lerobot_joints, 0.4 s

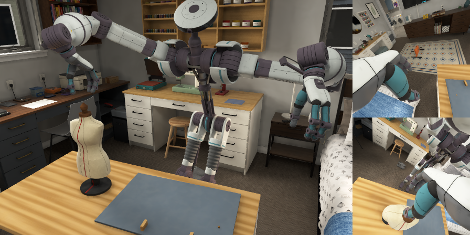R joints 139 27 -123 73 -41 107 36, 722 -192 480, 13 2 -99, -99 -2 -13, 72, tips 21 12 153, 34 104 154, 9 104 154. L joints 136 107 -98 114 69 -77 54, 502 689 430, 17 -17 -97, -73 -69 0, 76, tips 21 -10 154, 30 -106 155, 6 -106 155. Torso joints 513. Camera 1344 821 754, -74 -57 -35, -60 80 -2
{"right_j1.pos": 138.9, "right_j2.pos": 27.2, "right_j3.pos": -122.8, "right_j4.pos": 72.7, "right_j5.pos": -41.4, "right_j6.pos": 107.0, "right_j7.pos": 35.7, "right_grip.pos": 60, "right_thumb_x.pos": 21.4, "right_thumb_y.pos": 12.1, "right_thumb_z.pos": 152.8, "right_index_x.pos": 34.0, "right_index_y.pos": 104.1, "right_index_z.pos": 154.4, "right_middle_x.pos": 8.9, "right_middle_y.pos": 104.1, "right_middle_z.pos": 154.1, "left_j1.pos": 135.5, "left_j2.pos": 107.2, "left_j3.pos": -97.8, "left_j4.pos": 114.0, "left_j5.pos": 69.2, "left_j6.pos": -76.5, "left_j7.pos": 54.1, "left_grip.pos": 64, "left_thumb_x.pos": 21.1, "left_thumb_y.pos": -9.7, "left_thumb_z.pos": 153.6, "left_index_x.pos": 29.7, "left_index_y.pos": -105.9, "left_index_z.pos": 154.8, "left_middle_x.pos": 5.6, "left_middle_y.pos": -105.9, "left_middle_z.pos": 155.1, "t1.pos": 513.2}

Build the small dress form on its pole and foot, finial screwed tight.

{"right_j1.pos": 146.8, "right_j2.pos": 42.3, "right_j3.pos": -125.5, "right_j4.pos": 89.5, "right_j5.pos": -43.9, "right_j6.pos": 95.1, "right_j7.pos": 45.7, "right_grip.pos": 67, "right_thumb_x.pos": 21.8, "right_thumb_y.pos": 8.1, "right_thumb_z.pos": 152.7, "right_index_x.pos": 34.0, "right_index_y.pos": 108.0, "right_index_z.pos": 154.4, "right_middle_x.pos": 8.8, "right_middle_y.pos": 108.5, "right_middle_z.pos": 154.1, "left_j1.pos": 135.6, "left_j2.pos": 107.2, "left_j3.pos": -97.7, "left_j4.pos": 114.1, "left_j5.pos": 69.1, "left_j6.pos": -76.7, "left_j7.pos": 54.2, "left_grip.pos": 64, "left_thumb_x.pos": 21.2, "left_thumb_y.pos": -9.9, "left_thumb_z.pos": 153.6, "left_index_x.pos": 29.9, "left_index_y.pos": -105.7, "left_index_z.pos": 154.8, "left_middle_x.pos": 5.6, "left_middle_y.pos": -106.1, "left_middle_z.pos": 155.1, "t1.pos": 512.7}
